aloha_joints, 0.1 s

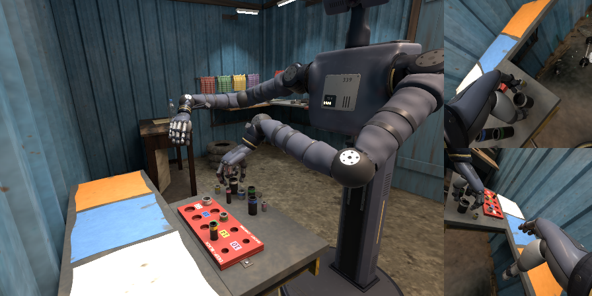R joints 24 70 -19 84 121 -64 -65, 527 -407 952, 20 28 -94, 53 77 34, 96, tips 15 -12 123, 21 106 124, 4 106 125, -13 107 122, -28 104 102. L joints 52 -2 -78 96 19 -89 65, 449 -156 850, 0 0 -100, -94 34 0, 44, tips 15 -17 124, 24 -76 126, 7 -77 126, -10 -40 66, -22 -39 59. Torso joints 680. Base. Camera 850 501 1207, -46 -84 -29, -87 50 -5
[0.914, -0.026, -1.364, 1.672, 0.326, -1.551, 1.129, 0.46, 0.015, -0.017, 0.124, 0.024, -0.076, 0.126, 0.007, -0.077, 0.126, -0.010, -0.040, 0.066, -0.022, -0.039, 0.059, 0.426, 1.229, -0.332, 1.464, 2.117, -1.113, -1.140, 1.00, 0.015, -0.012, 0.123, 0.021, 0.106, 0.124, 0.004, 0.106, 0.125, -0.013, 0.107, 0.122, -0.028, 0.104, 0.102, 0.680, 0.000, 0.000, 0.000]

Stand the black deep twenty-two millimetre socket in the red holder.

[0.914, -0.026, -1.363, 1.673, 0.326, -1.551, 1.129, 0.39, 0.015, -0.024, 0.124, 0.024, -0.071, 0.126, 0.007, -0.072, 0.125, -0.010, -0.041, 0.066, -0.021, -0.039, 0.059, 0.426, 1.229, -0.332, 1.464, 2.117, -1.113, -1.139, 1.00, 0.015, -0.012, 0.123, 0.021, 0.106, 0.124, 0.004, 0.106, 0.125, -0.013, 0.107, 0.122, -0.028, 0.104, 0.102, 0.680, 0.000, 0.000, 0.000]
